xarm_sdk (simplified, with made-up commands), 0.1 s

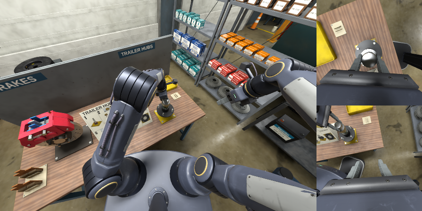R 350 -317 384, 33 14 -93, 38 -93 0, 54. L 499 -55 196, 2 -27 -96, -100 -6 0, 43. Base. Head 0 55. Camera 44 -1 778, 57 0 -82, 0 -100 0
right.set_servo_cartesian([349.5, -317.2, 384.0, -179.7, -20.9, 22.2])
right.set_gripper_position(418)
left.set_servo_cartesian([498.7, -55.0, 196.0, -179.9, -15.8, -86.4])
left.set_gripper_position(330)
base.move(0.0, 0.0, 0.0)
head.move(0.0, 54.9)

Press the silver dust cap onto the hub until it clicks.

right.set_servo_cartesian([349.5, -317.3, 384.0, -179.8, -20.9, 22.2])
left.set_servo_cartesian([498.7, -55.9, 176.2, -179.9, -15.8, -86.4])
left.set_gripper_position(254)
